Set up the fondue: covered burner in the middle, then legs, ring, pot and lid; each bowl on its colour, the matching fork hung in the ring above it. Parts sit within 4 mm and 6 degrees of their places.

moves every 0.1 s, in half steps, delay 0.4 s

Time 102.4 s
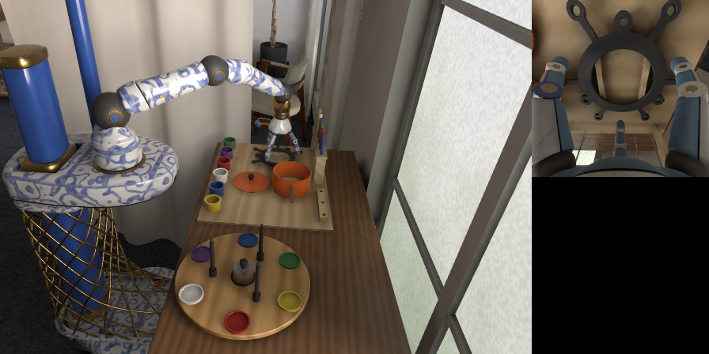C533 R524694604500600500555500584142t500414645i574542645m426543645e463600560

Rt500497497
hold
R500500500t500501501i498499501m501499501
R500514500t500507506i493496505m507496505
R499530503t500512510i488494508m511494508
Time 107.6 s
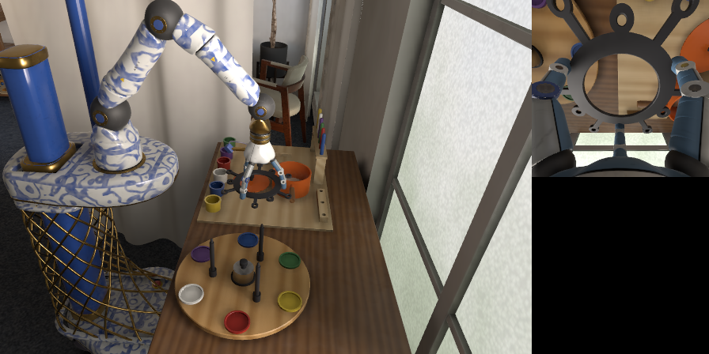C533 R502666494500600500555500584142t500421647i571539646m432538647e440552503

R484492386
R484498386t501553500i425459487m573465488
R487506387
R487512393
R489514412
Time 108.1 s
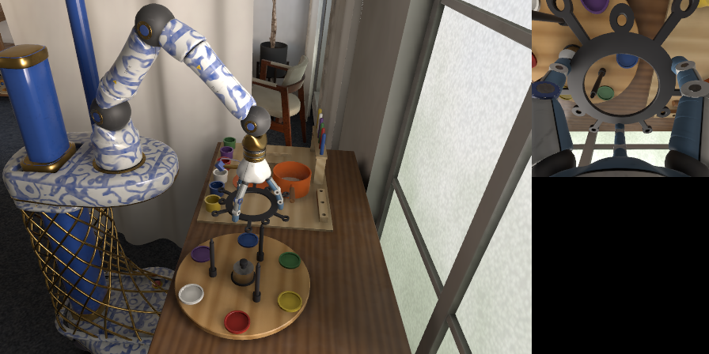C533 R498664464500600500555500584142t500421647i571539646m431538647e437554491

R492512436
R496506467
hold
hold
hold
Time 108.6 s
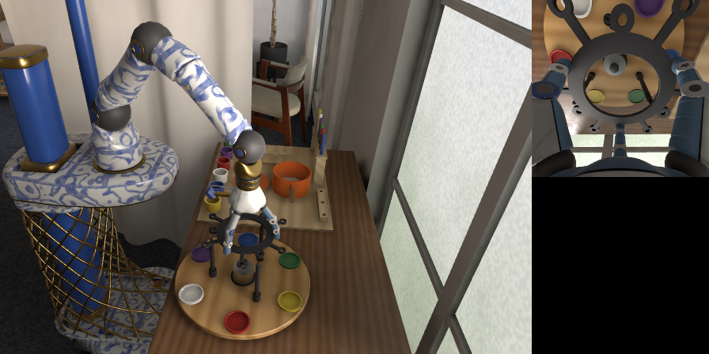C533 R495667439500600500555500584142t500421647i571539646m432539647e439562478

hold
hold
R499496503
R499498503498500501500
R499500503
R499502503
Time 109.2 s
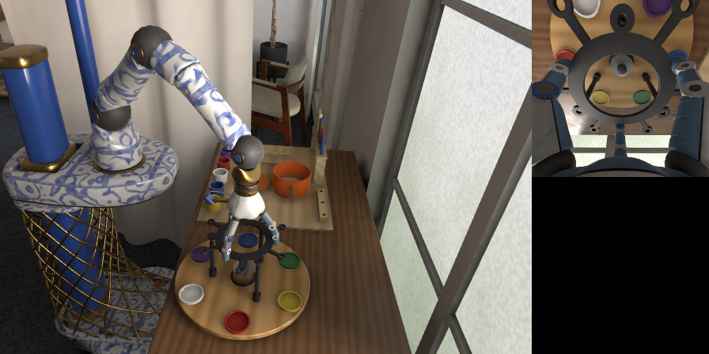C533 R495668438500600500555500584142t500421647i571539646m432539647e439562478

R498502501
Rt501553500i424459487m572465489
hold
hold
hold
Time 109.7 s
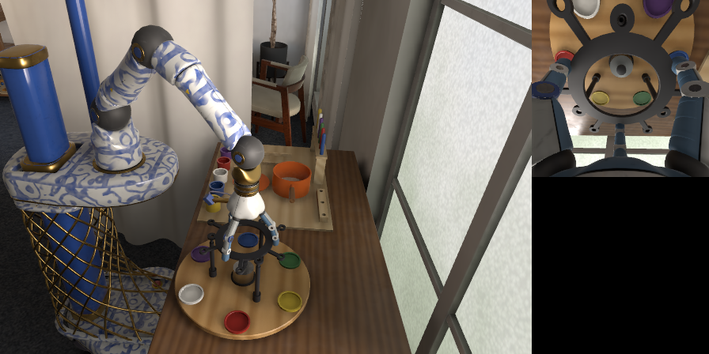C533 R495669438500600499555501584142t500421647i571539646m432539647e439562478

hold
hold
R498496501
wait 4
R500496500500498500500
R500498500
R500502500
R500506500
R498508501t501553500m572465490
R498508501t501553500
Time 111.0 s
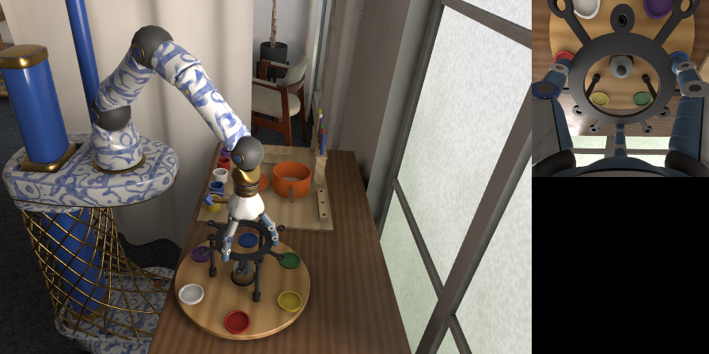C533 R495669438500600499554501584142t500422647i570539646m431539647e439562478

R500508500t501553500
R500504500t501553500m572466490
Rt501553500
Rt501553500
Rt501552500
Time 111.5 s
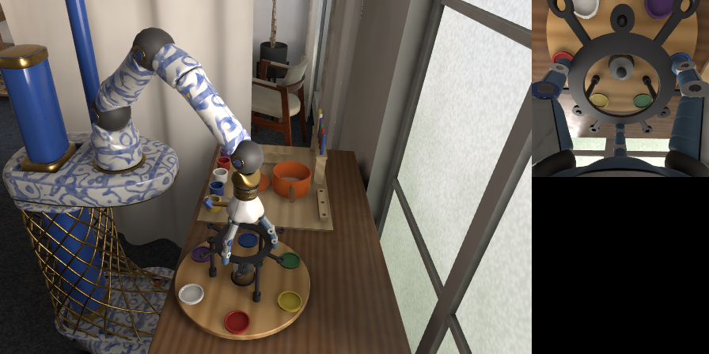C533 R495672438500600499554501584142t500422647i570539646m431539647e440563477

Rt501552500m571466490
R500500500t501527505i459478505m538482505
Rt500500501i500500501m500500501
Rt500499500i501500500m499500500
Rt500499500i501501500m499501500
Rt500499500i501500500
Rt500498500i501501500m499501500
Rt500494498i503502498m496503498
Rt500496498i502502498m496503497
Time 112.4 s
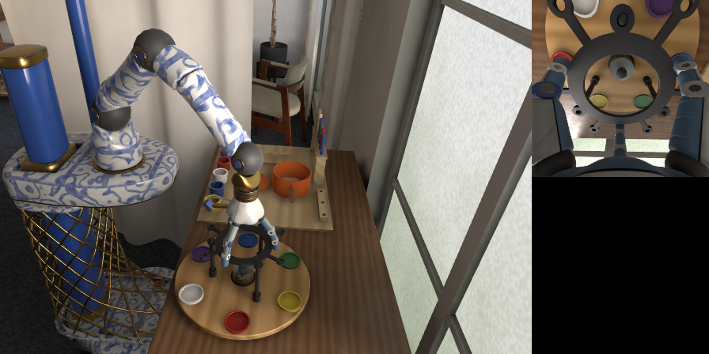C533 R495673438500600499554501584142t500418647i574541645m428541646e440564477

Ri500501499m498502498
Rt500501500i498500501m501500500
R501486502t500497498i502502499m498502499
R501466508t500494496i505503497m495503497
R509452527500496500500
R520454556500486500500
R529464577500476500500t500504503i497498502m503498502
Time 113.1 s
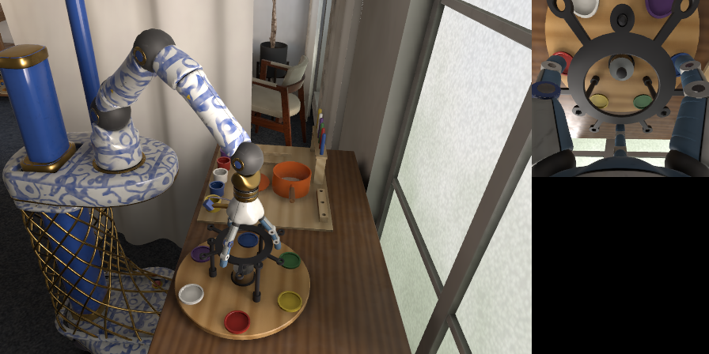C533 R495672438500600499554501584142t500414645i575543644m425543644e440563477

R532478584501468502500t500505503
R531490582503462501500
R530498581502460499500i498499501
R529502579500462500500
R527504579500462500500
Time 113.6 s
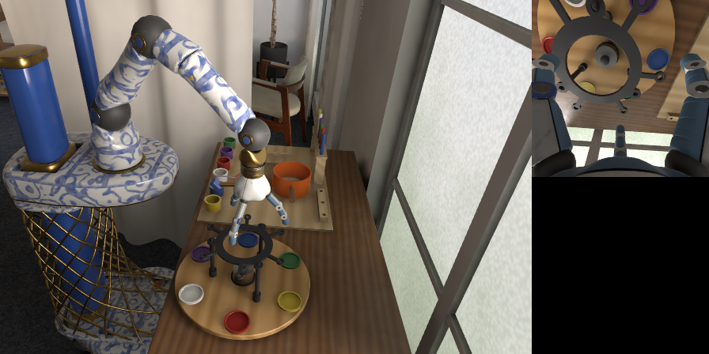C533 R500662453500600499541501591142t500411643i577544643m423544643e438557485

R529506579503462501500
R530508581503460501500
R530510581500460500500
R531512582500462500500
R529512583502462499500
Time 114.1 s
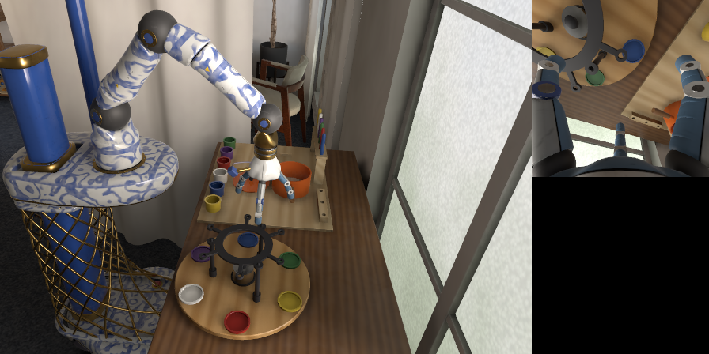C533 R508662474500600499506501600142t500413644i575543644m425543644e441556491

R528512581502460499500
R529514583500460500500
R531514582500462500500
R531514582502462499500
R528514581502462499500
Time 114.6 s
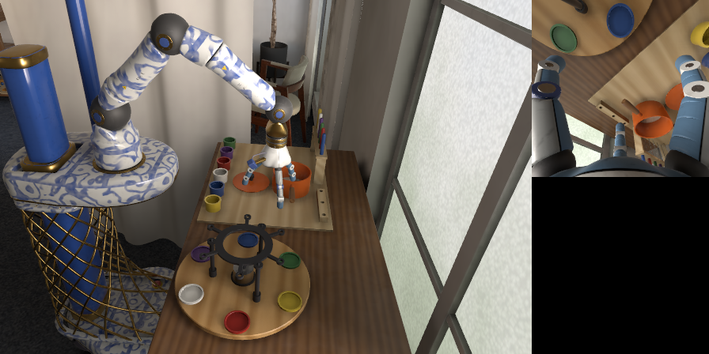C533 R515665496500600500470500595142t500413644i575543644m425543644e447559497

R529516583502460499500
R529516583500460500500
R530516585499462498500
R532520591501462497500
R534526596502468499500
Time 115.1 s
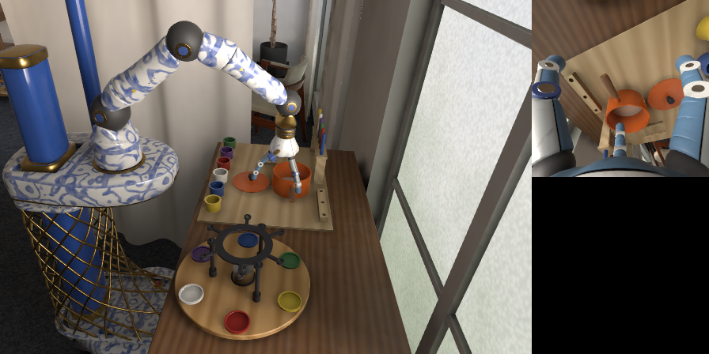C533 R523669518500600500439500579142t500413644i575543644m425543644e455565504

R536532595500478500500
R532534584499488498500
R524534566501494497500
R516524539
R507512517
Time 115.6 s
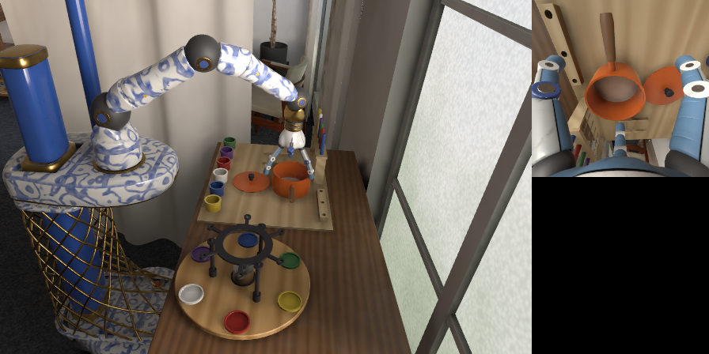C533 R532676541499600500418500557142t500413644i575543644m425543644e465576515

hold
hold
hold
hold
R498514501
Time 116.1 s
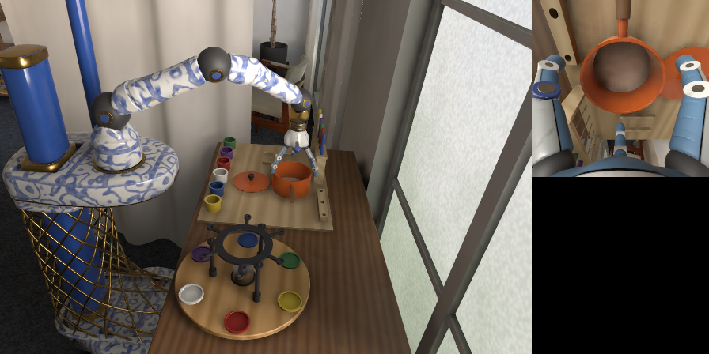C533 R535681551500600500417500555142t500413644i575543644m425543644e468583521

R497532503t500501501i498499502m503498502
R499538503t500507503i493496503m508495503
R499532503t500511502i489494502m511494502
R498518501t500511501i489494501m510495501
Rt500507500i493496500m510495500
Rt500501500i499500501m501500500
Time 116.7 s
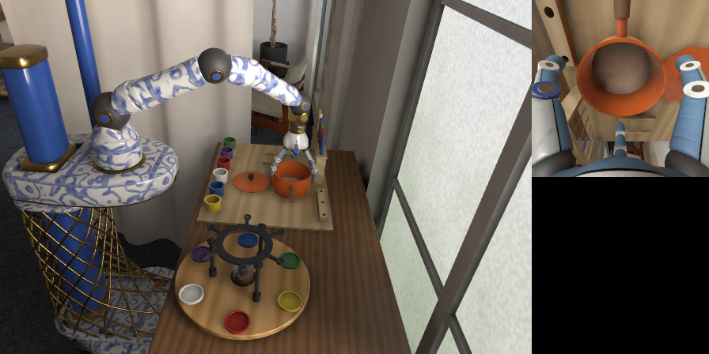C533 R535685552500600500417500555142t500414644i575543645m426543645e469586521

Rt500511505i472484505m527485504
Rt500533505i445469497m553470497
Rt500551500i427458482m571459482
R501496497t500552500i428460482m570461482
R501474493
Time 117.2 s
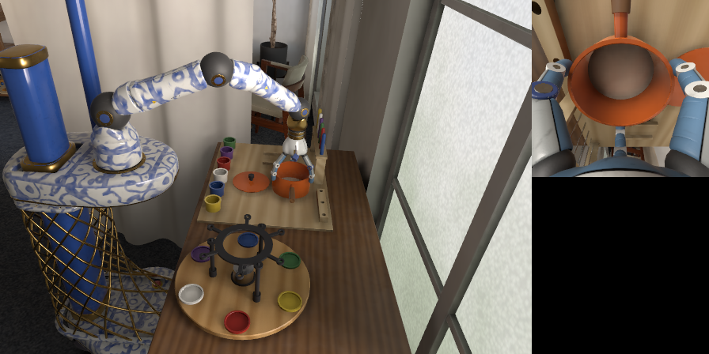C533 R535689552500600500417500555137t500424646i568539646m434538646e470587521

R500448483i429459482
R493424460500508500500
R484416433500516500500
R479426416498526501500
R473440412498534501500
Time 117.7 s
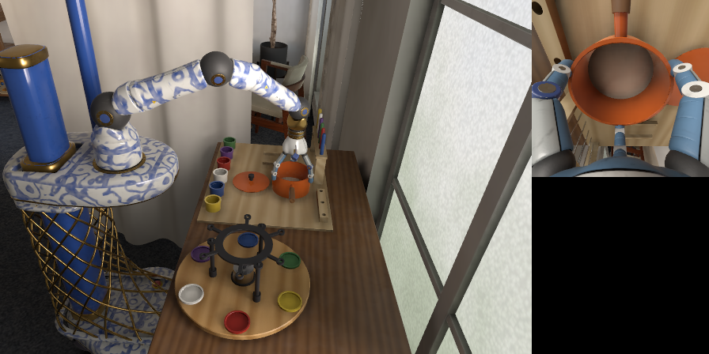C533 R535686551500600500417500555133t500425648i565537647m436536647e469584520

R469452418498538501500
R468458420500538500500
R468460420501540502500
R468460420499540503500
R468460420498540501500
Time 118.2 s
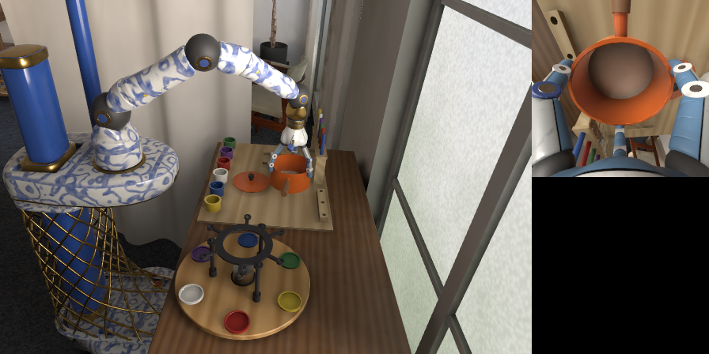C533 R530669532501600500430501571133t500425648i565537647m436536647e459569509

R468462420498538501500
R467462418499538503500
R467462418499538503500i429458482m571462482
R470462419498540501500
R468462420498540501500
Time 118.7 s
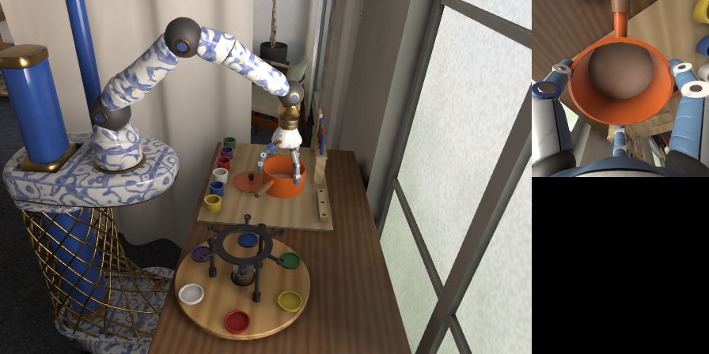C533 R522660511501600500460500592133t500425648i565537647m436536647e449559502

R468464420500538500500
R468468420500538500500
R469470418498540501500
R470474419499540503500
R469478422499538503500
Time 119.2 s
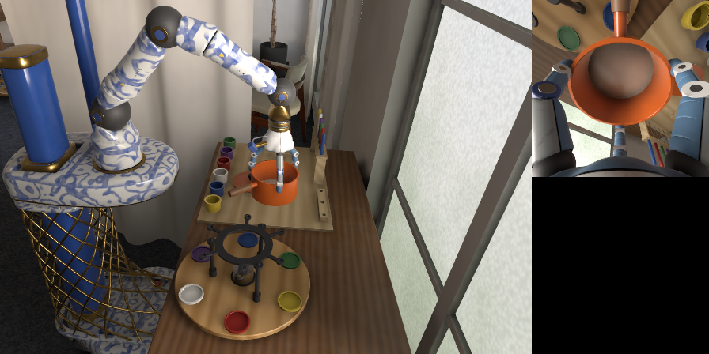C533 R514652490501600500495500600133t500425648i566537647m437536647e440553497

R468484420498538501500
R467488412498538501500
R465494408500536500500
R463502403500528500500
R461508403498520501500
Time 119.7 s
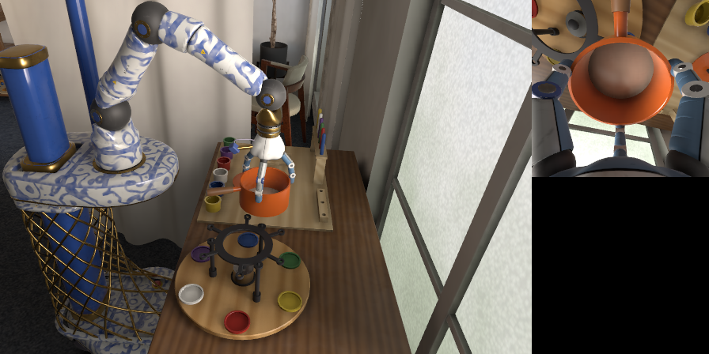C533 R506647468500600500531500595133t500425648i566537647m437536647e435552492

R468514420498510501500
R477516442t500550499m570462481
R489508472
hold
hold
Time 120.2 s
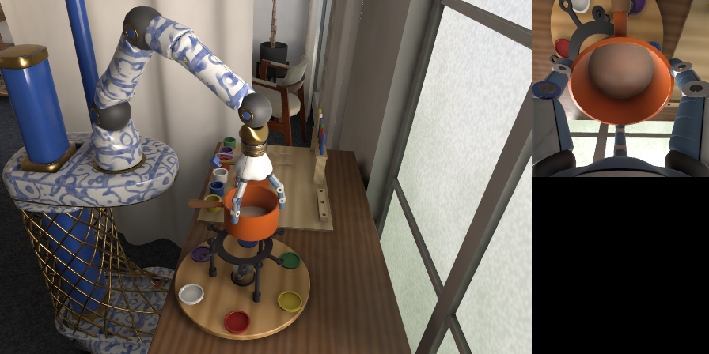C533 R497649444501600500554500584133t500425648i566537647m437536647e433555483

hold
R498494501501500502500
R498498501501502502500
R501502502
R501504502
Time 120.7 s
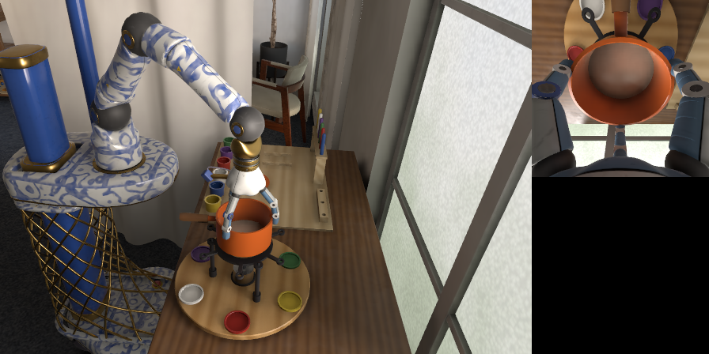C533 R495651438501600500555500584132t500425648i566537646m437536647e433556481

R499504503
R498502501
R498502501
R500502500
R498502501
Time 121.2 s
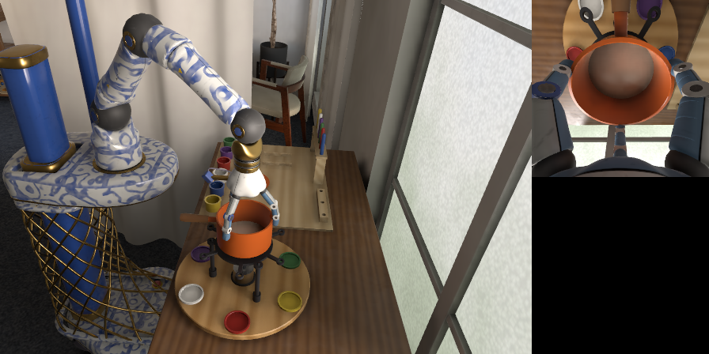C533 R495653438500600500555500583132t500425648i566537646m437536647e434557481

R498500501
hold
hold
hold
R500494500
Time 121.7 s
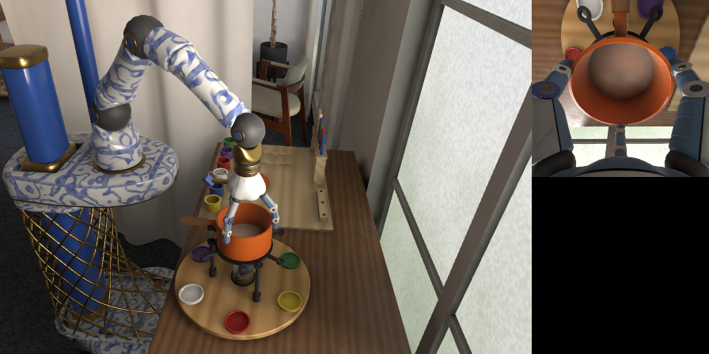C533 R495655438500600500555500583132t500425648i566537646m437536647e435557481

R500502500t501537503i443467494m556469493
Rt500512503i480488504m520489503
Rt500499500i501500500m499500500
Rt500499500i501501500m499501500
Rt500499500i501501500m499501500
Rt500499501i501501501m499501501
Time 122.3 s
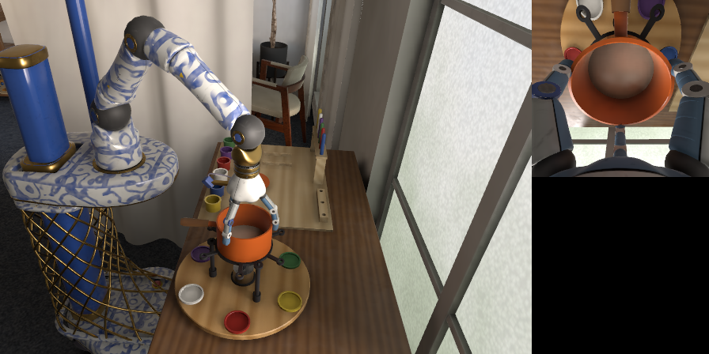C533 R495656438500600500555500583135t500424648i567537646m436536647e435557480

Rt500498501i502501501m498501501
hold
R500496500t500497499i502501500m497502500
R499474503t500493496i505503497m493504497
R499452507m493504497
R497444529
R497450557t500506501i497499501m505498501
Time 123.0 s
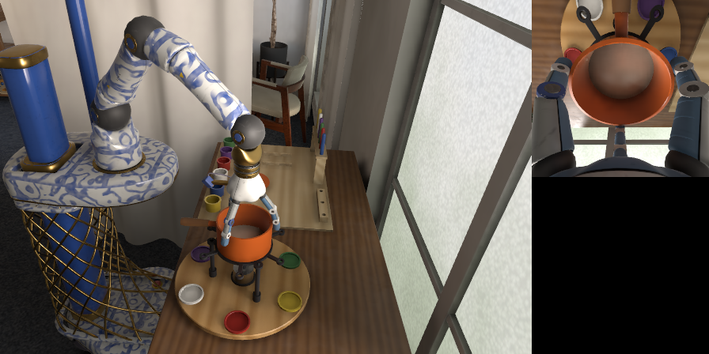C533 R495656438500600500555500583142t500420648i571540647m432539647e435557480

R497466585t500513502i491496502m511494502
R496482603t500516502i490495503
R496498609t500512501i492496502m509495501
R499512610t500508500i491495500m509495500
R500526608t500505500i490494500m510494500
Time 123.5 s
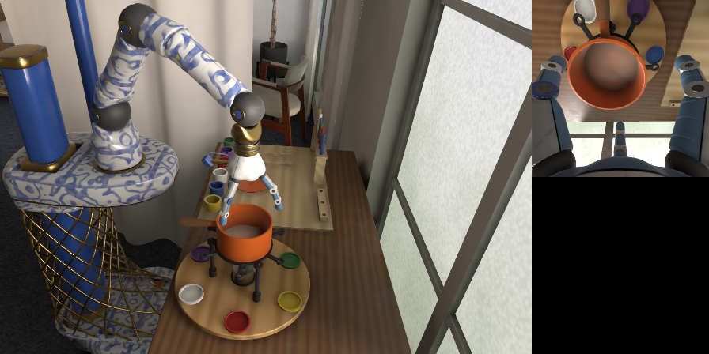C533 R494644449500600500555500583142t500420646i572541645m431540646e430550489

R501534605t500503500i490494500m510494500
R503540604t500503500i490494500m510494500
R505546604t500505500i490494500m510494500
R505548599t500507500i490494500m510494500
R503550600t500508500i490494500m510494500
